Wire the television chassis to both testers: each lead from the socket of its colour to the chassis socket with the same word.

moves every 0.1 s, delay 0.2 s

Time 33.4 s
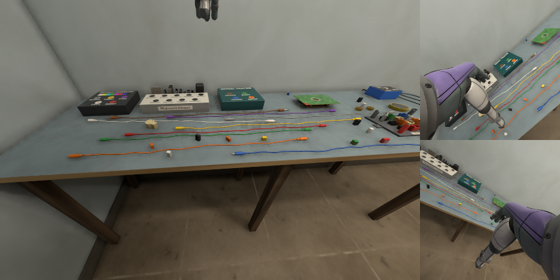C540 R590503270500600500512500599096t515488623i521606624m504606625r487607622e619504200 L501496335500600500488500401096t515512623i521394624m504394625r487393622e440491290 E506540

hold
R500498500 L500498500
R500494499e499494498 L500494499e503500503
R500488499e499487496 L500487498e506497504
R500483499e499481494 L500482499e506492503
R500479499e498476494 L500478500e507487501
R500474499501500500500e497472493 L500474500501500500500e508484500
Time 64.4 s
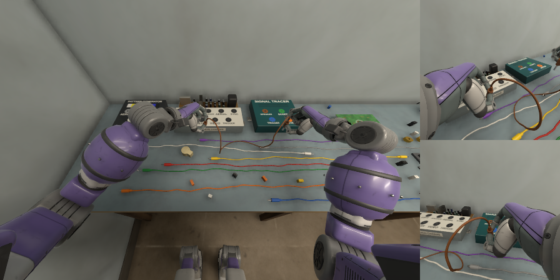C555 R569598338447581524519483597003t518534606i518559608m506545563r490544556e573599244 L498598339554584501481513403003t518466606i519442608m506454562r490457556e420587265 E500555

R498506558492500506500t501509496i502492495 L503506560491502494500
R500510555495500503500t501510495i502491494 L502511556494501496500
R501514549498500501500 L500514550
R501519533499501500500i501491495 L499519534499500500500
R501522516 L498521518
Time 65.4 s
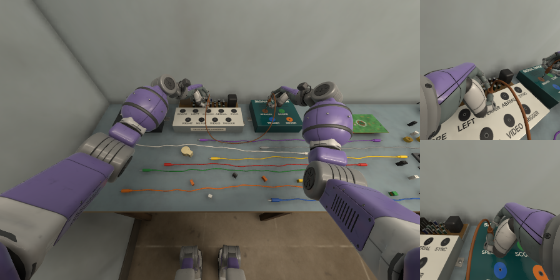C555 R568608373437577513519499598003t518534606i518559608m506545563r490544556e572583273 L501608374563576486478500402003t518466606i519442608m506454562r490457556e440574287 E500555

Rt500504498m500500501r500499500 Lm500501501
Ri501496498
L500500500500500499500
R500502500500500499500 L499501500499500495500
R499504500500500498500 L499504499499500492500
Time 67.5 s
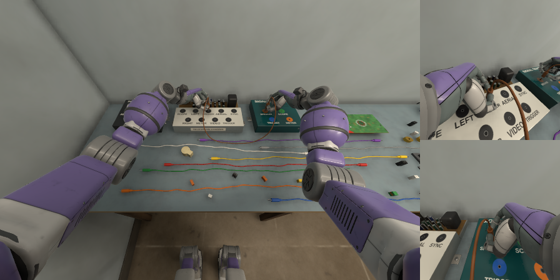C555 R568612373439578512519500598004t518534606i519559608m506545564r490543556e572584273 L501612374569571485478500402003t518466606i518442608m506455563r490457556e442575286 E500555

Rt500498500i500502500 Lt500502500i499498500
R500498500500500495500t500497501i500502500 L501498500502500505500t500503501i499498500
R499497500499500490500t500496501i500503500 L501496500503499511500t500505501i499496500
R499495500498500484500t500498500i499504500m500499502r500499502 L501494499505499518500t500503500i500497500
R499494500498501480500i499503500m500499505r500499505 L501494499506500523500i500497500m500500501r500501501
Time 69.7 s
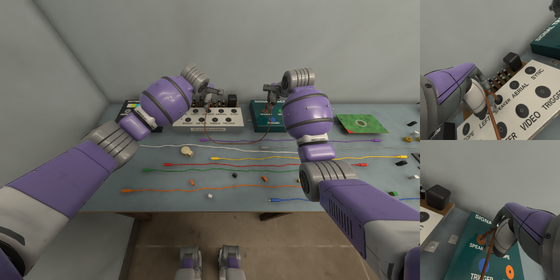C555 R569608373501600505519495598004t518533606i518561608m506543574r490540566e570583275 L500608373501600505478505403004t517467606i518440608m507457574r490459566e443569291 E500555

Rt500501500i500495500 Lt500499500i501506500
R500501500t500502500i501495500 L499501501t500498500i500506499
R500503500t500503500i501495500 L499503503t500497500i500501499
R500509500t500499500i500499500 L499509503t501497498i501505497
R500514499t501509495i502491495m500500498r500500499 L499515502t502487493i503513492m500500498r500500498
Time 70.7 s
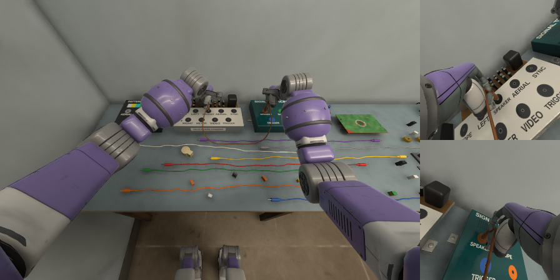C555 R570613374501600507519493598000t516536606i519554608m506544571r490540563e570584275 L499612375502600507478507403000t517464606i519446608m507457571r490459563e444570291 E500555

R499515497m500500497r500500497 L498516497i505523483m500500497r500500497
R499515497
Rm500500497r500501497 Lm500500497r500499497
hold
Rm500500497r500501498
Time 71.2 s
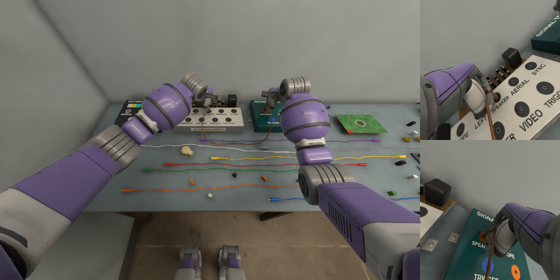C555 R570614374500600507519493598000t516537606i519555608m507544566r490541558e570584274 L499614375502600507478507403000t517464605i519446608m507457566r490459558e444571291 E500555

R499514497 L498514497m500499498r500499498
R499509498m500501498r500501499 L499509498
R500504499 L500504499
R500501500 L500501500
R500499500 L500499500
R500498500t505524484r500501499 L500498500t504476484m500499499r499499500
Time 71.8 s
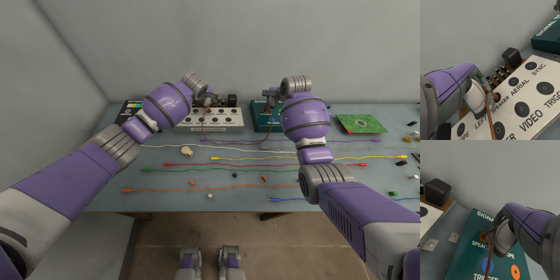C555 R570613373500600505519495598000t516537606i519554608m507545563r490542556e570584274 L499613374501600505478506403000t517464606i519446608m507456563r490458556e445570291 E500555

Lt504476483i506523481
Rt505524483i506477482
Lt503479486i505521484
Lt503483490i504518488m500500499r500499499
Rt505525481i506476480 Lt502487493i503514491
L500500499r500500499
R500499499 Lr500501500
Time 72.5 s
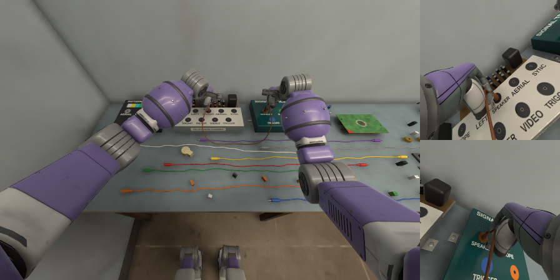C555 R570613373501600505519495598000t516536607i519553609m507545563r490543555e570584274 L499613374501600505478505403000t517464607i519447609m507455562r489456555e445570290 E500555

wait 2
Rt505526481 Lm500500501r500500501
Rt504519487i504483486m500500502r500499503 Lt502491494i502508493m500501504r501501503
Rt502506496i501498495m500500504r500497506 Lt501499499i500498497m500502508r501503506
Rt501496499i499508498m500498508r500499507 L501499499t501504499i499491498m499501510r500501506
Rt501494499i499510498m500499509r500498507 L501499500t500506501i498490499m499501509r500502507
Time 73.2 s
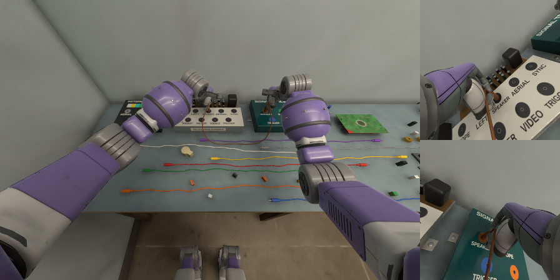C555 R570613373501600505519495598000t516537607i519554609m507545565r490542558e570584274 L499613374501600505478505403000t517464607i520446609m507456565r490458558e445570290 E500555

R502498500t501492500i499511500r500499505 L499498501t500507501i498491500r500501506
R511493498t500495500i499505500 L489493502t500503500i499496500m500500502
R520482496t500499500m500500502 L480482504t500500499i500499500r500500502
R522466495i500499500r500500501 L477466503i500501500e480486505
R519457493499500499500 L480457498499499501500e480483506
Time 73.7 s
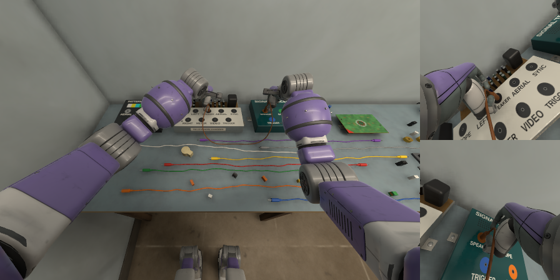C555 R573611372501600505519495598010t518530606i518565607m507543574r490540565e572583274 L497610375501600505478505403009t518470607i518436607m506457574r490460566e442569291 E500555

R527462485499499496500 L474462487499498504500
R536476476498497492500 L465476476499496508500
R543488470498497490500 L459488468500496510500
R545495468498497490500 L458495465500495511500
R544499468497497490500 L458500465499495511500
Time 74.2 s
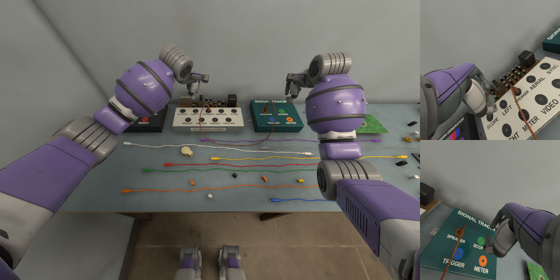C555 R587594365508600504516495599008t518531606i518564607m507543575r490540566e583580271 L482594369493600505481504402008t518469606i518437608m506457574r490460566e427565289 E500555

R544499469497496490500 L457500465499495511500
R546499468498496489500 L456500464499495511500e464497479
R544500468498496489500 L457500464499495511500
R545500467497497489500e522498468 L456500464499495511500
R545499468497497490500 L457501465499495511500
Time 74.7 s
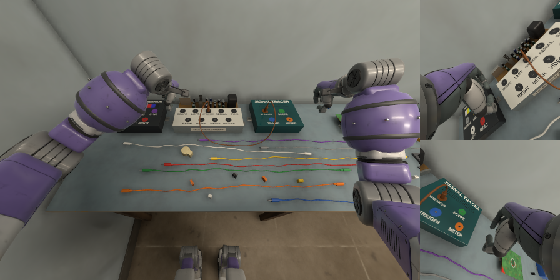C555 R611593348526596502509496600008t518531606i518564607m507543575r490540566e598580255 L459593351475597504489502401008t518469606i518437608m506457574r490460566e409565279 E500555

R544499469498497490500 L458501465499495511500
R542500469498497490500 L459501466500495511500
R535500474498497492500 L466500473500496509500
R525500482498498494500 L476500480499497507500
R514500491499499496500 L487500490
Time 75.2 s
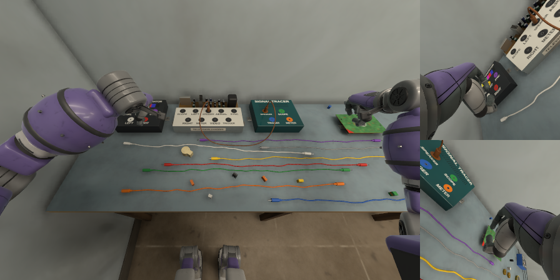C555 R635592330544590500502499600008t518531606i518564607m507543575r490540566e607577239 L436592333456590502498501400008t518469606i518437608m506457574r490460566e394562266 E500555

hold
hold
hold
hold
hold
L500501500
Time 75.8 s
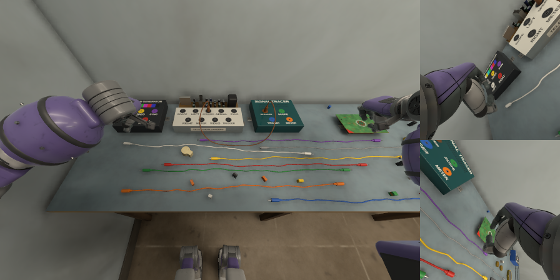C555 R639592328547588500501500600008t518531606i518564607m507543575r490540566e608576236 L432592330453588500499500400008t518469606i518437608m506457574r490460566e393560264 E500555

R499501501
hold
R500501500
L500500501
hold
B500499500
B499495500
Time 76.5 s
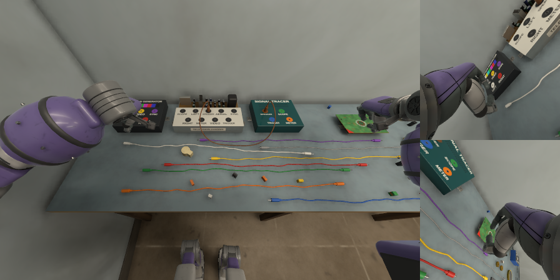C555 R639592328547588500501500600008t518531606i518564607m507543575r490540566e608576236 L432592330453588500499500400008t518469606i518437608m506457574r490460566e393561264 E500555

B499489500
B499482500
B499476500
L501500500 B499472500
B499468500
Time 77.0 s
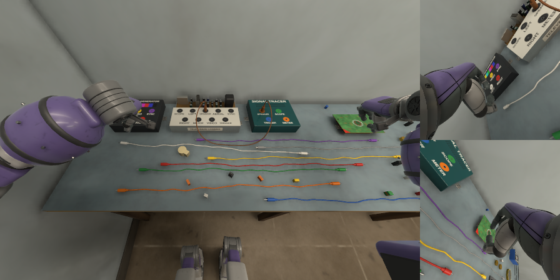C555 R639592328547588499501500600008t518531606i518564607m507543575r490540566e608576236 L432592330453588500499500400008t518469606i518437608m506457574r490460566e393561264 E500555

B499465500
B498463500
B498462500
B498462500
B499463500
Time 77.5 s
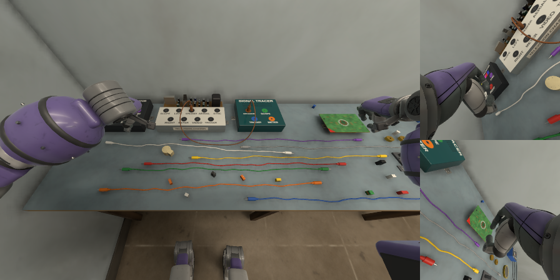C555 R639593328547588500501500600008t518531606i518564607m507543575r490540566e606576236 L432592330453588500499500400008t518469606i518437608m506457574r490460566e390561264 E500555

B499465500
B499469500
B499474501
B499479501
B499483500
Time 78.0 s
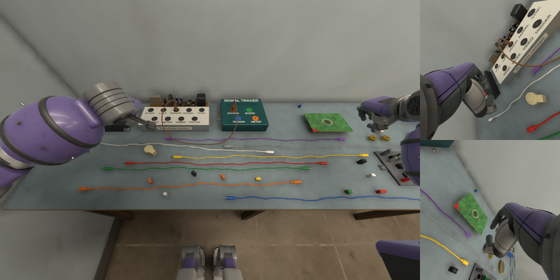C555 R638593328547588500501500600008t518531606i518564607m507543575r490540566e608576236 L432592330453588500499500400008t518469606i518437608m506457574r490460566e392561264 E500555

B499489499
hold
hold
hold
hold
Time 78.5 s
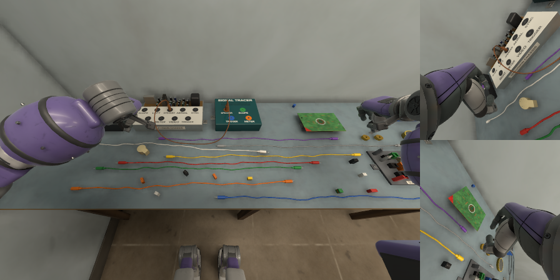C555 R639593328547588500501500600008t518531606i518564607m507543575r490540566e608576236 L432592330453588500499500400008t518469606i518437608m506457574r490460566e392561264 E500555

hold
L499505503500501504500
L496512508500502509500
L494519512501503514500
L494521513501504516500
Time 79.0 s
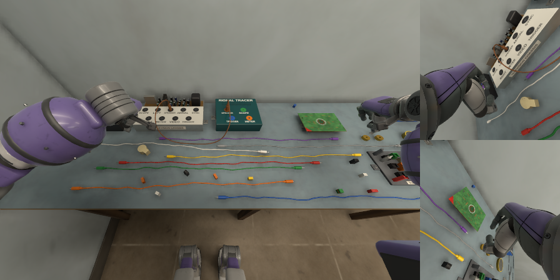C555 R639592328547588500501500600008t518531606i518564607m507543575r490540566e608576236 L431595332448585501498500400008t518469606i518437608m506457574r490460566e394562265 E500555

L495526514501505517500
L496530514501504517500
L501538511501504515500
L507542508501503512500
L515539505501502507500e522518507
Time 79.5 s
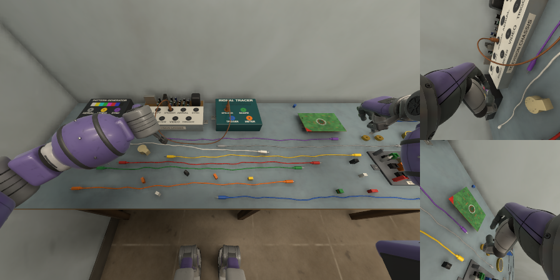C555 R639592328547588499501500600008t518531606i518564607m507543575r490540566e608576236 L428608339426567506491500400008t518469606i518437608m506457574r490460566e401568268 E500555

L523531503501501504500e523516509
L528521502
L530514502
L527508502
L523507501
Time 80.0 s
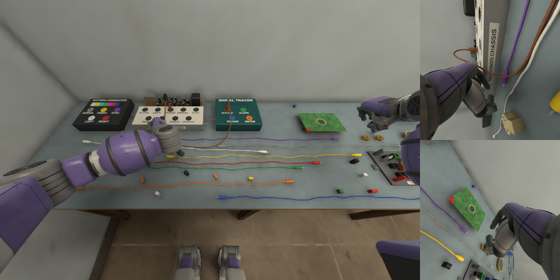C555 R639592328547588499501500600008t518531606i518564607m507543575r490540566e608576236 L439622341421561508489500401008t518469606i518437608m506457574r490460566e413576272 E500555

L515506501
hold
Li499496501
hold
L500502503i499494502
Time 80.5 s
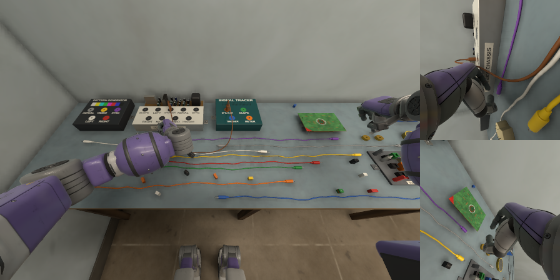C555 R639592328547588500501500600008t518531606i518564607m507543575r490540566e608576237 L446624340422562510489501401006t518469606i518440607m506457574r490460566e417579274 E500555

L499511505
L499519507i499493501
L498516507i499493501
Li499492501
L498504505i499491501
L498503504
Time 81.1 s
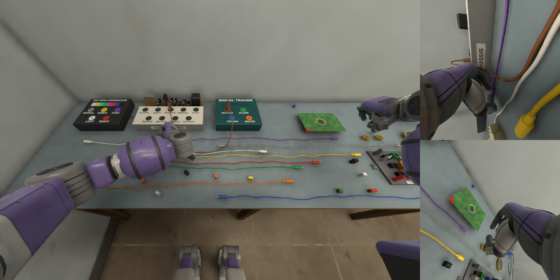C555 R639592328547588500501500600008t518531606i518564607m507543575r490540566e608576237 L446629341422562511488502401006t518469606i518440607m506457574r490460566e419581273 E500555

L498503504497498501500i499490501
hold
L499505505
L499507505
L499506506i499492501
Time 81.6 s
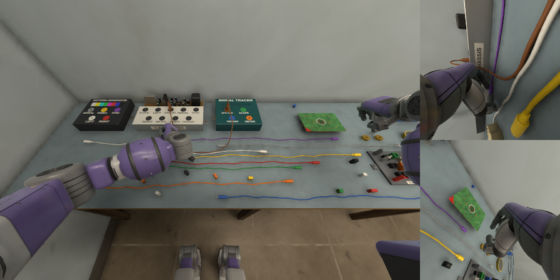C555 R639592328547588500501500600008t518531606i518564607m507543575r490540566e608576237 L446629341422562511488502401007t518469606i518438607m506457574r490460566e418581273 E500555

hold
Li499492502
hold
Lt501498501i500498501
Lt501495500i501504500
